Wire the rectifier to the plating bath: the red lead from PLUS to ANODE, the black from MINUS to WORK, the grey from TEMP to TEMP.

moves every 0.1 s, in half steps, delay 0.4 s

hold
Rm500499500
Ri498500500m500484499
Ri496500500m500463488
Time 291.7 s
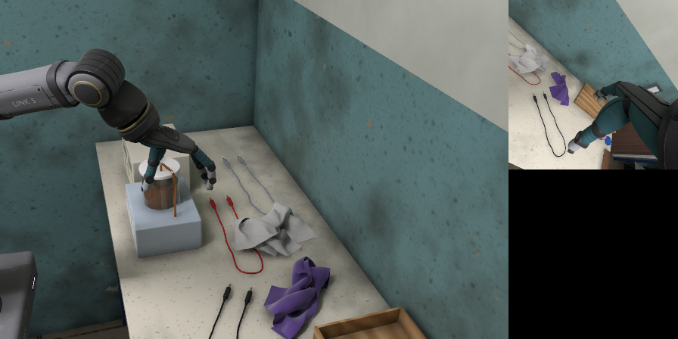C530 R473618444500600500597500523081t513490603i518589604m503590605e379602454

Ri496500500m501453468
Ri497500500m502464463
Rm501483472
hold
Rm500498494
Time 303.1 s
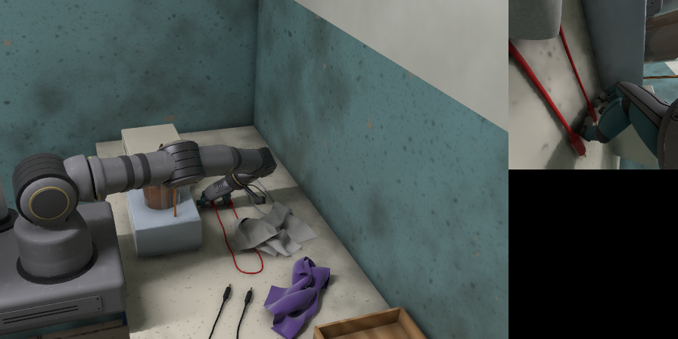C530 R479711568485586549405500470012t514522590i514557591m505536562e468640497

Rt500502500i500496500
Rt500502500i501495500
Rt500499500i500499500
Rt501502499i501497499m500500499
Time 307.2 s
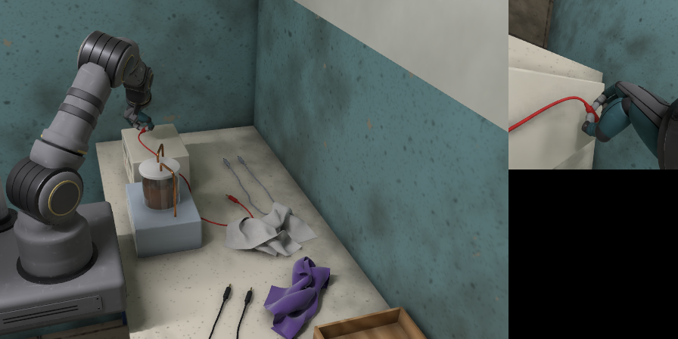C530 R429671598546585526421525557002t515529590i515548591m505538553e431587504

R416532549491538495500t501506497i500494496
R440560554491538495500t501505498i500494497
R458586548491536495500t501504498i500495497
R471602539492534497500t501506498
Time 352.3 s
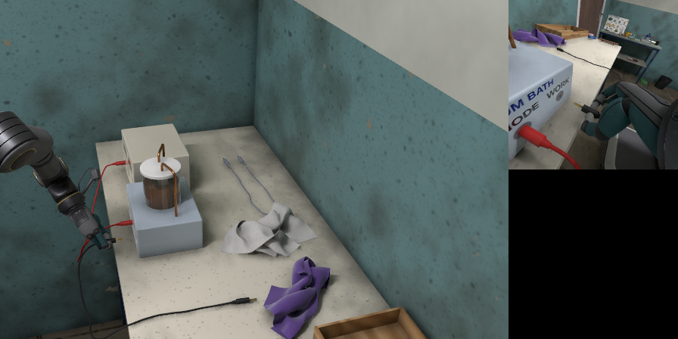C530 R422705514549586517532500405003t516528590i516548592m506538552e395616470

R519498505499512507500
R527500506497516508500
R529500507497516508500
R527498506497514508500
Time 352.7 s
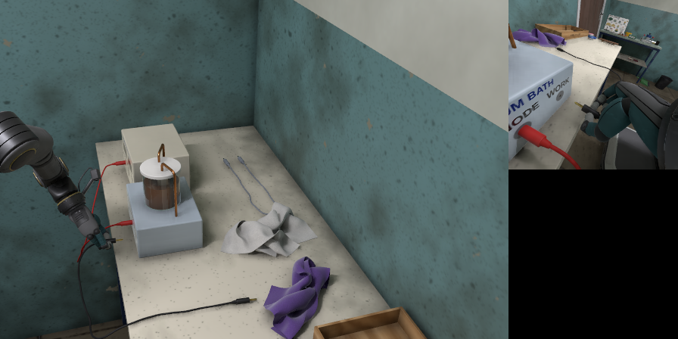C530 R422705514549586517532501405002t516528591i515548591m506537553e395616470

R524498505
R521498504
R519500505
R519498503
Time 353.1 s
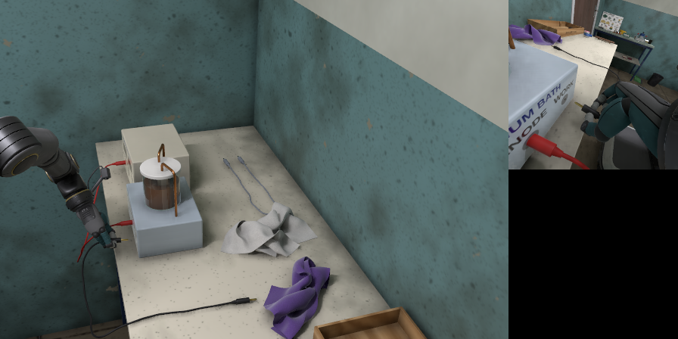C530 R425705515547587513526500403002t516528591i515548591m506537553e396619471

R517498504
Rt501505498
Rt501506498i501495498
Rt501507497i501493497
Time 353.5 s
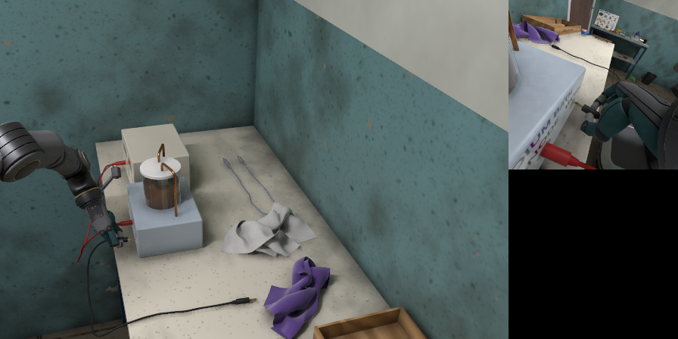C530 R429705516545589509521500402002t516528591i515548591m506537553e396621471

Rt501508497m500501499
Rt501508496i501491495
Rt501508496i502491495
R499500498
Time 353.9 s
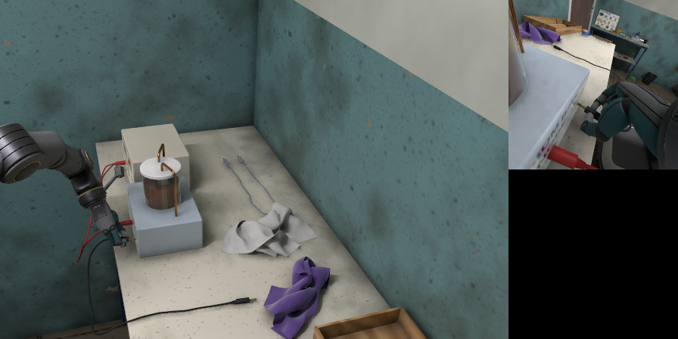C530 R430705516545589510521500402002t516528590i515548591m506537553e396622472

R491500495
R486500493
R483498492t501507497
Rt501504499i501494497
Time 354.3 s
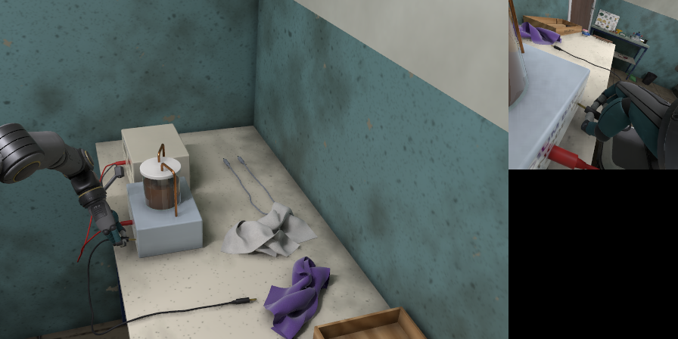C530 R430705516545589510521500402002t516529590i515548591m506538553e396622472

R494498496t501502500i500495498
hold
Rt500503499m500500501
hold
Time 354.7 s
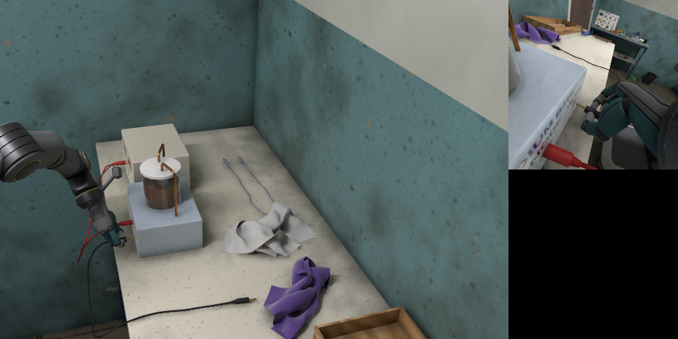C530 R429705516545589510521500402001t516529590i516548592m506538552e396621471

hold
hold
hold
hold
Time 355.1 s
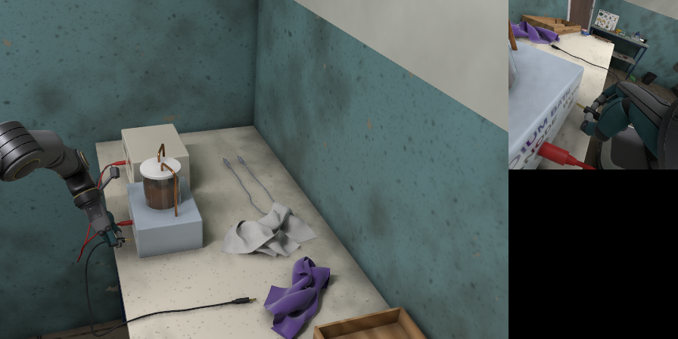C530 R428705515545589510521500402003t516528591i515548592m506538553e396621471

R501498497
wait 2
R501498497500498504500
R501498497499494507500
R503496497497490514500
R506496498496486517500
R508496499495486515500
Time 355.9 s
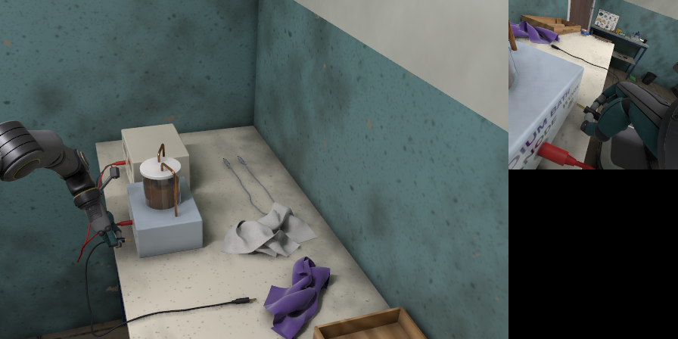C530 R428705515545589510521500402003t516528591i515548592m506538553e396621471

R511496500497490512500
R515496500499494507500
R516498502
R517498504
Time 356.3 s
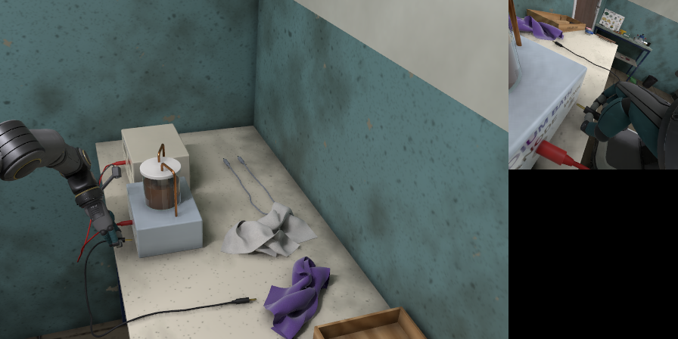C530 R428705515538592511526500404003t516528591i515548592m506538553e397620470

R515500505
Rt501504498i501495497
R509500501t501505498
Rt501506497i501494496
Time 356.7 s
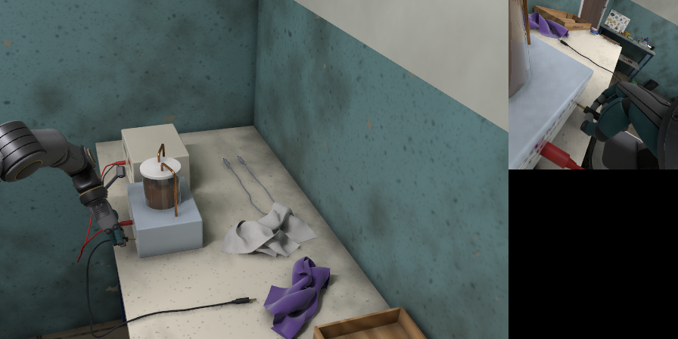C530 R430704515534593511530500404003t516528591i515548592m506538553e398620469

Rt501507497i501493496m500500499
Rt502508496i502492495
Rt502509496i502491495
R499498498
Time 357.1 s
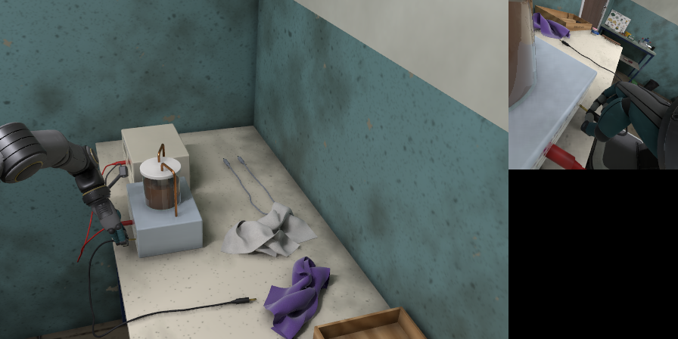C530 R431704516534594511530500405002t516528591i515548592m506538553e398620469

R490498496
R476500490502498495500t501506497i500494496
R464500487505498487500t501504499i500496498
R460502487507498480500
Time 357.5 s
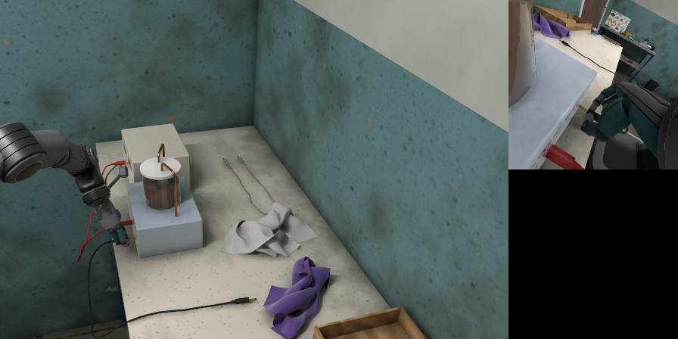C530 R431704516534593511530500405002t516528591i516547591m506538552e398620469

R460502489508498477500m500500501
R467502490507498480500
R475502491506498484500
R484500494504500490500
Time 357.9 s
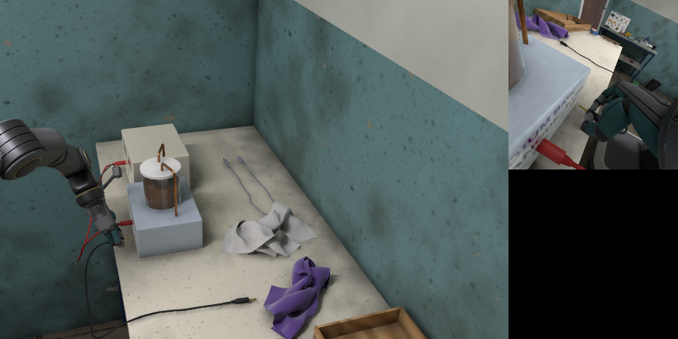C530 R428704515537592513531501405002t516528591i516547591m506538552e398619469

hold
hold
hold
hold
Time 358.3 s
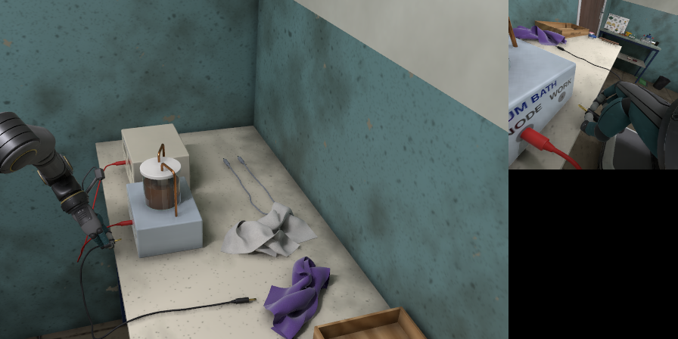C530 R423705514547587517532501405002t516528591i516547592m506538553e395616470

R506498499498498505500
R512496502496498510500
R523494503492496521500
R530494505488496529500
R533492506489496531500
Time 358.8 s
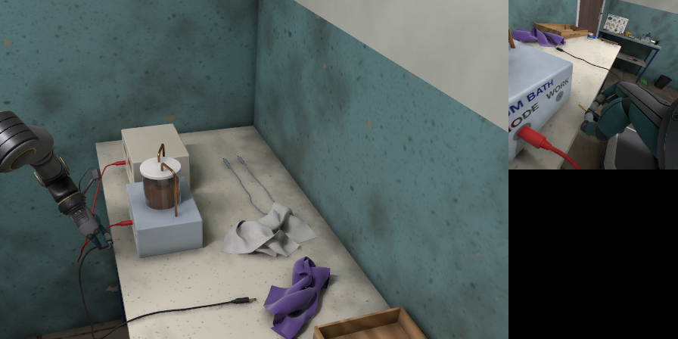C530 R422705514549586517531501405002t516528591i516547592m506538553e395616470

R529494503490496528500
R523494503
R519496503497498512500
hold
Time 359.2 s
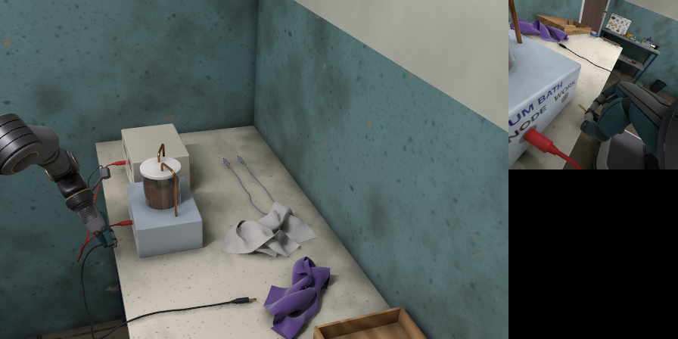C530 R425704514538591513533500406002t516528591i516547592m506538553e396616469

hold
hold
hold
R504498500
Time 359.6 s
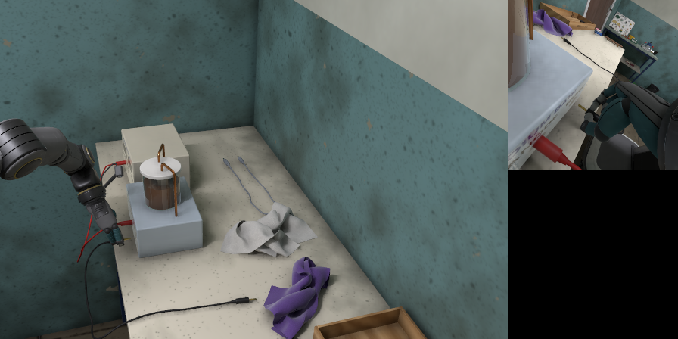C530 R428704515528595510535500406002t516528591i516547592m506538553e398618468

R509498501
R513498501
R514498503
R514498503
R512498502
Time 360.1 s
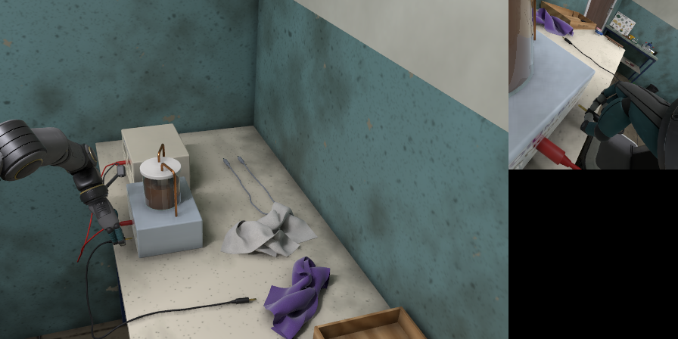C530 R429704515527596510535500406002t516528591i516547592m506538553e399618468

R509500501
hold
hold
hold
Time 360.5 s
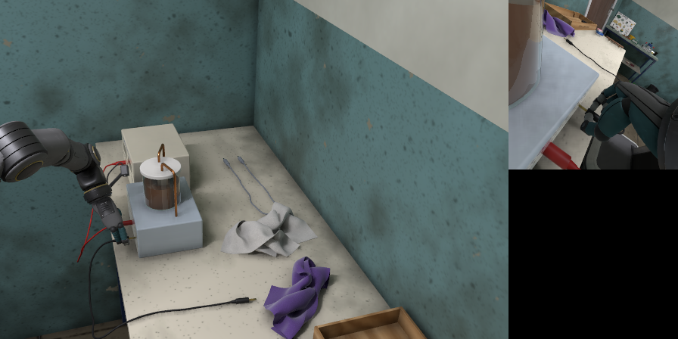C530 R431704516527596510535500406002t516528591i516547592m506538553e399619468

hold
R504498498501500497500
R506498499503500492500
R509498501503500488500
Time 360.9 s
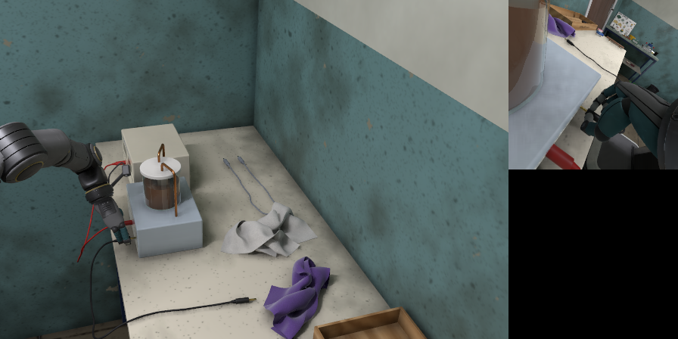C530 R432704516528596510535500406002t516528591i516547592m506538553e399620468

R509498501505500485500t501505497
R509498501505500487500t501506497i500495497
R509498501504500490500t501505497i500496497
R506498499t501502499i501498499
R504498498t500499500i501500500
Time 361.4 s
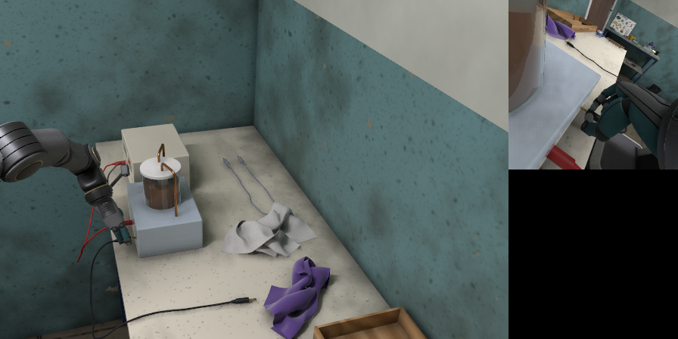C530 R432704516531594511535500406002t516528591i516547592m506538553e398619468

R499498498t500498500i500501500
R497498497t500498500i499502500
R487500495t500497500i499504500
R475502491t500497500i500506500m500499503
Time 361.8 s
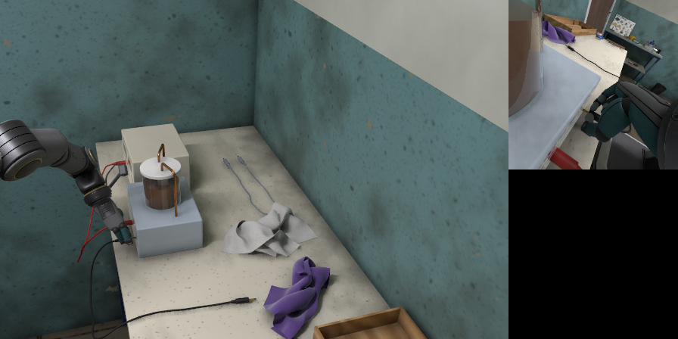C530 R433704517537592513535500406003t515528591i516548591m506538553e398619469

R465504489t500498500i500505500m500499505
R462506488m500500505
R472504490t499500500i499501500m500500505
R484502494m500499504
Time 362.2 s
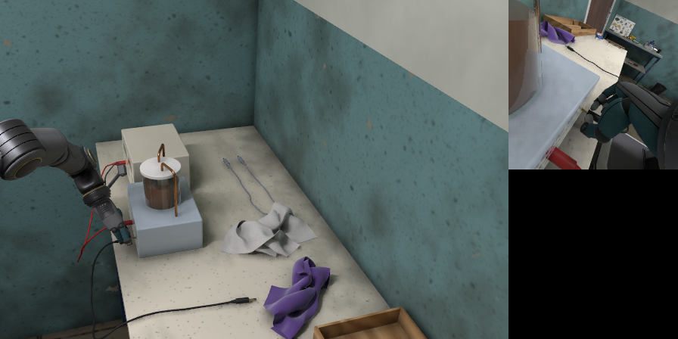C530 R433704516537592513535500406007t515525591i515550591m506538553e398619469

hold
Rt500503500i500497500m500500502
Rt500505500i500495500
hold
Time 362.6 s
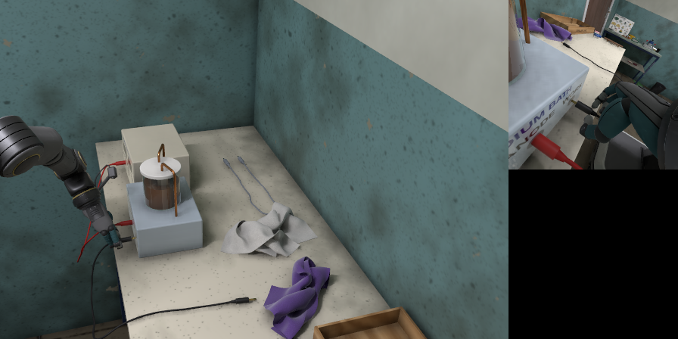C530 R427704515537592513535500406009t515524591i515554591m506537560e397617469

Ri500495500
Ri500495500
Rt500501500i500495500
Rt500503500i501495500
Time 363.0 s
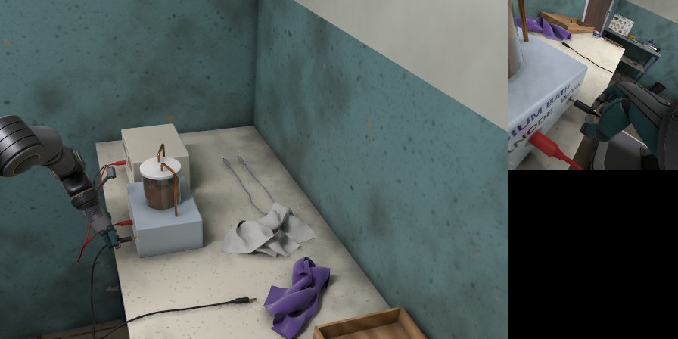C530 R427705515537592513535500406004t514527591i515551592m506537562e397617469

Rt500501499i500498499
Rt501505496i501495496m500500498
Rt501509495i502492494m500500497
Rt501509495
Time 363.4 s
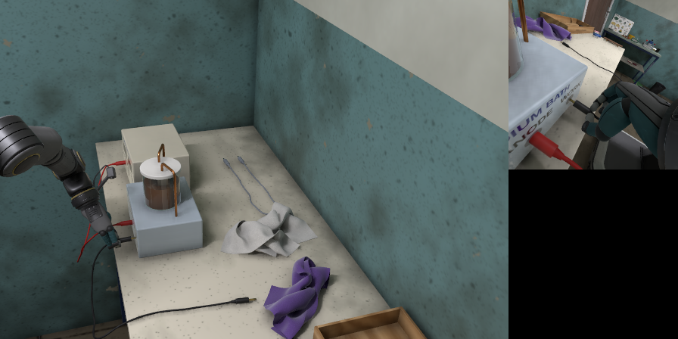C530 R427705515537592513535500406001t514529591i515547592m506537562e397617469

R504498498t501510495i502490494m500500497
R507498501m500500497
R512498502
R514500503m500500497
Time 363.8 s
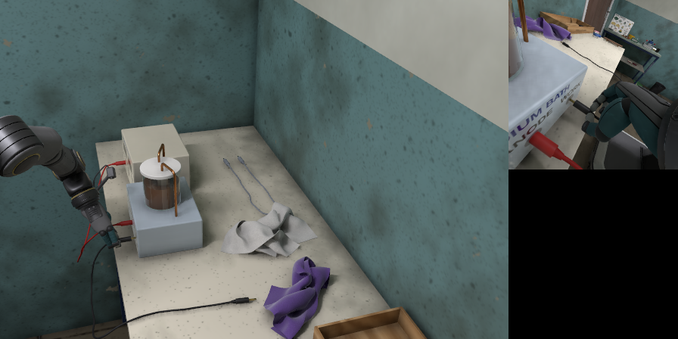C530 R427705515537592513535500406001t515528591i516547592m506537561e397617469

R517500504
R517500504
R519498503m500500498
R519498503
